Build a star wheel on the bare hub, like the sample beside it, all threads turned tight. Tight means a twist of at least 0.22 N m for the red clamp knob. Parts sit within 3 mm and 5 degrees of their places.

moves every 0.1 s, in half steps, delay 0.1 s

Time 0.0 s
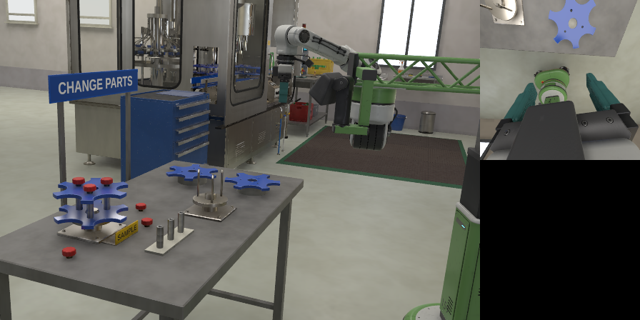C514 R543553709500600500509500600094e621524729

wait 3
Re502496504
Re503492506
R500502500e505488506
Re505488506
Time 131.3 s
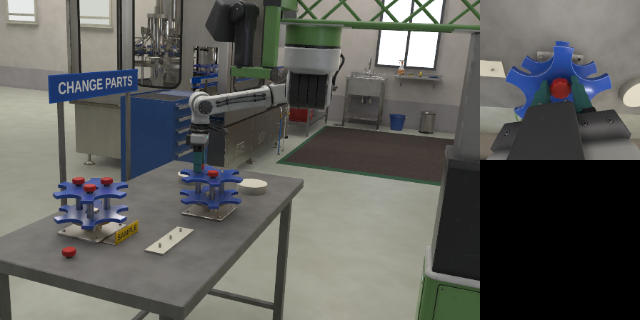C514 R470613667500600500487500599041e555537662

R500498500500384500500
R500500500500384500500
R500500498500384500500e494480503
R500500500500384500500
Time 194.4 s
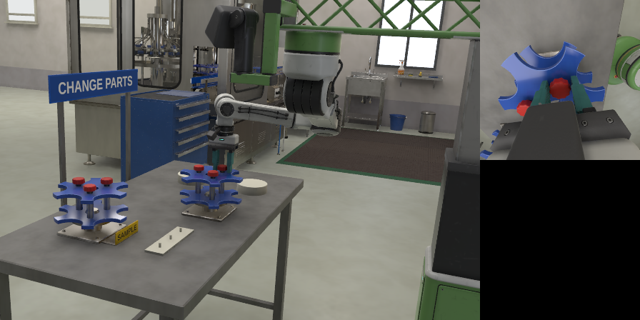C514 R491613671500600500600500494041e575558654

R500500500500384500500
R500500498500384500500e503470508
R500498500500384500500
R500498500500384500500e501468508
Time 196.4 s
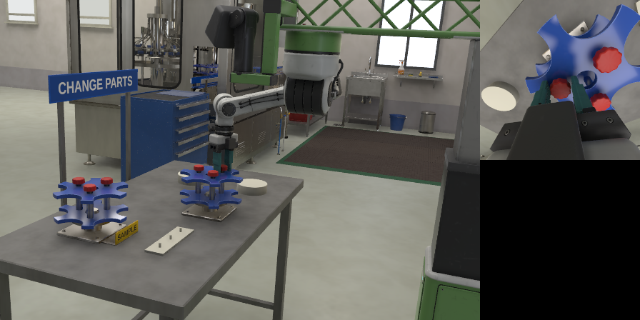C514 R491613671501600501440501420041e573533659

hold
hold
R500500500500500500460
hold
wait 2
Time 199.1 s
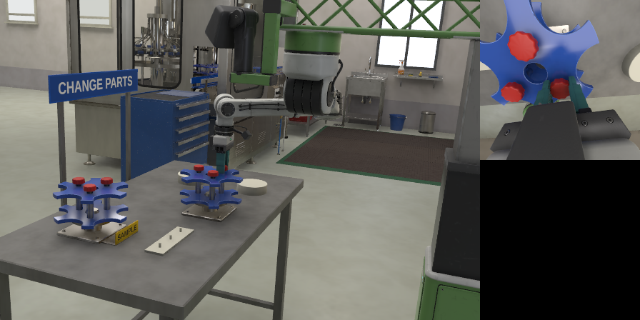C514 R491614671499600500544501590033e576550656

R502500498500610498500
R502500498500610498500
R502500498500610500500e499528492
R502500498500610500500
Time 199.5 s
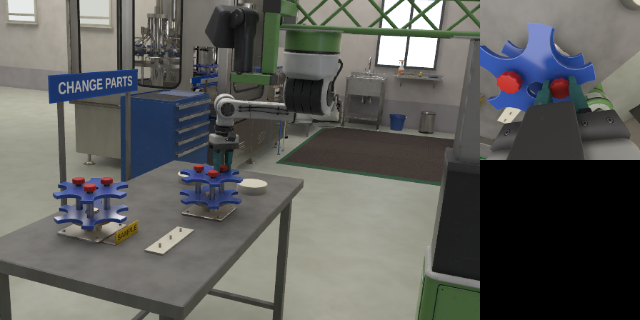C514 R491614671499600500595501532033e576556655

R502500498500610500500
R502500498500610500500e493528493
R502500498500610500500
R500500498500610500500
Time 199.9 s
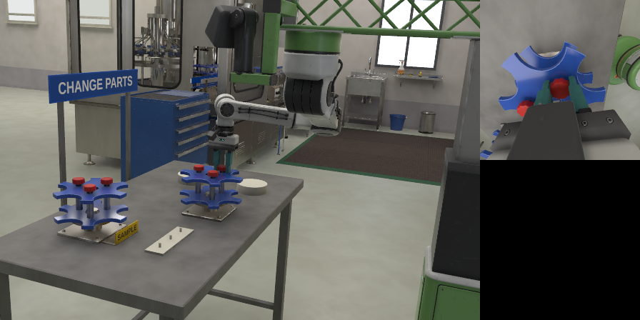C514 R491614671499600501589501454033e575562653

R500500498498612500500e491534489
R500500498498588500500
R500500498500546500500
hold
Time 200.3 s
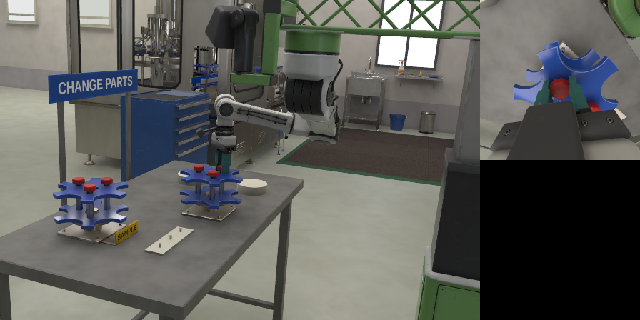C514 R491614671500600500549501413033e574567651

hold
hold
R500500500500502500527
hold
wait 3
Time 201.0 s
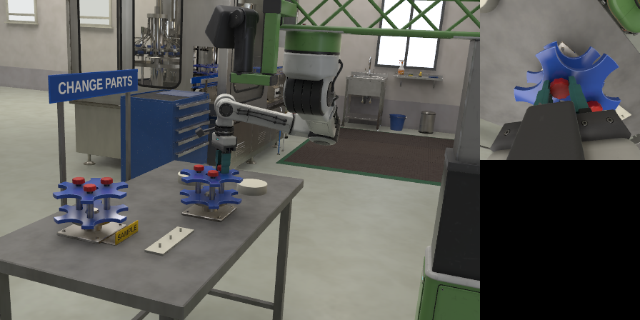C514 R491614671500600501548501412039e574567651

hold
hold
hold
R500482498
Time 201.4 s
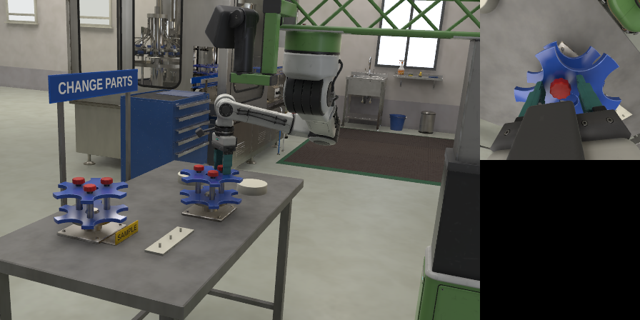C514 R491614671500600501548501412060e574567651

R500452498e501470512
R507424489e514426525
R517408472e531390527
R526410455e540394516
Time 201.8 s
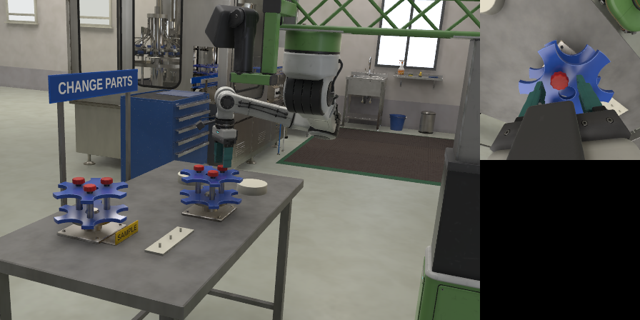C514 R492603669500600501548501412060e577554655

R529424447e537404507
R526444453e530436499
R521460464
R512476477
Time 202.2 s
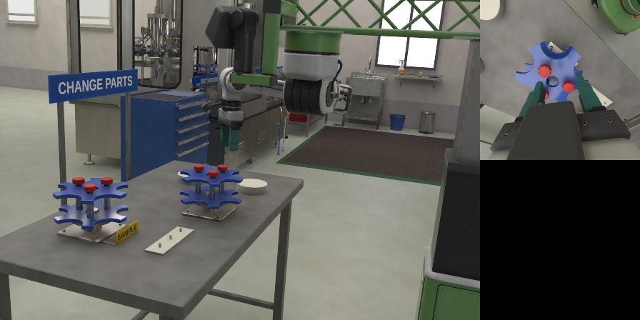C514 R497588660500600501548501412060e583540655

hold
hold
hold
hold
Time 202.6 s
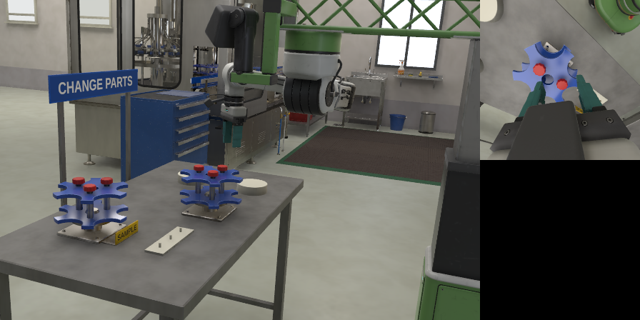C514 R498586658500600501548501412060e584539655

hold
hold
hold
hold
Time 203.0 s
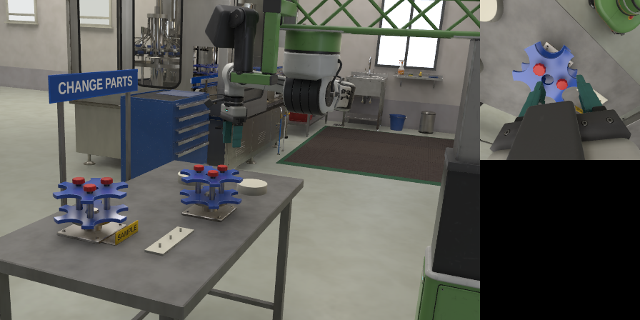C514 R498586658500600501548501412060e584540655

hold
hold
hold
hold
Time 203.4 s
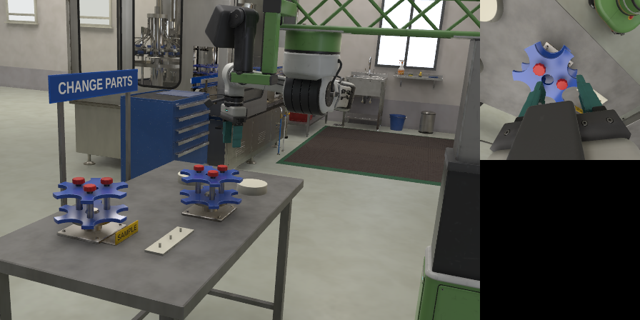C514 R498586658500600501548501412060e584540655

done
